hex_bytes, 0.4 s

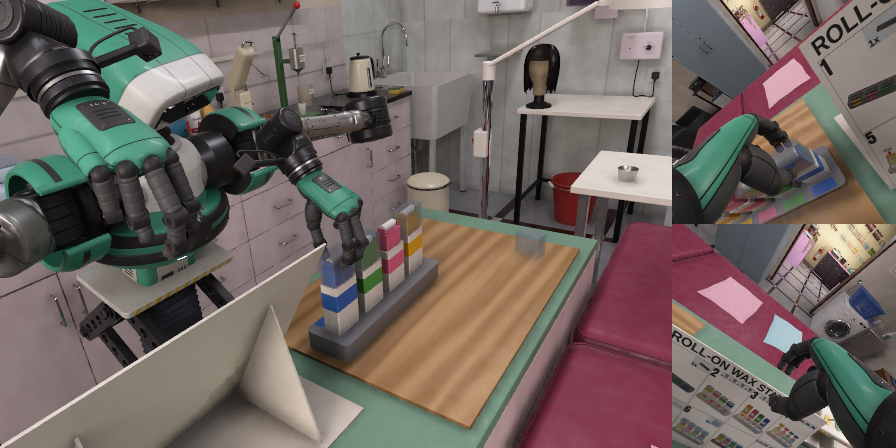R -186 187 428, 1 100 -1, 79 -1 -61, 38, tips 15 20 125, 24 73 125, 6 73 126, -10 41 66, -21 39 59. L -33 369 706, 0 100 -2, -80 1 60, 28, tips 15 -26 124, 24 -69 125, 6 -70 124, -11 -43 56, -22 -42 50. Base. Camera 546, -3 40 91, 100 9 0

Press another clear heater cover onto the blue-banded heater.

8008008008008008009BE8008008008008008008008008008008008008008008008007FE83A8008007F2DDB7F982D81880B7E38068037EC80B800800800800800800800800800
